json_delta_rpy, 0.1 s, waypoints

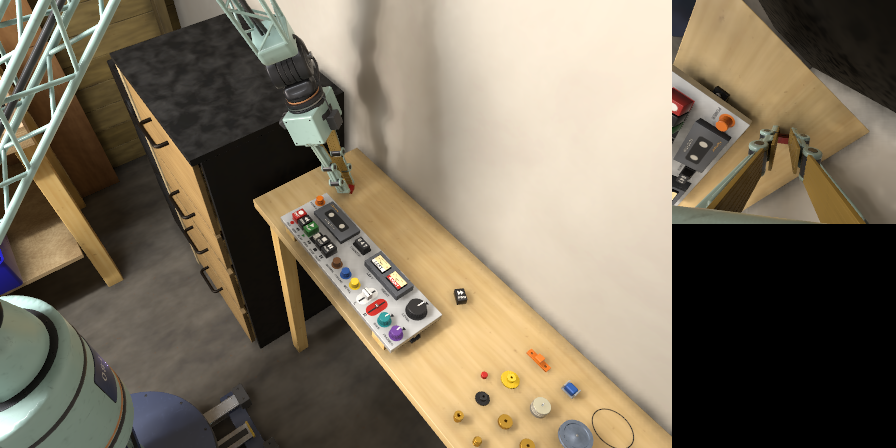R 817 117 29, 21 -29 -93, 81 58 0, 20. Base. Camera 331 -625 947, 33 54 -78, 84 -55 -2

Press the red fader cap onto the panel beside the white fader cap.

{"arm": {"position": {"x": 0.3, "y": -0.2, "z": 0.3}, "rotation": {"roll": 0.0, "pitch": -0.2, "yaw": -0.7}, "grip": 0.06}, "base": {"forward": 0.1, "left": 0.0, "turn_left": 0.0}}
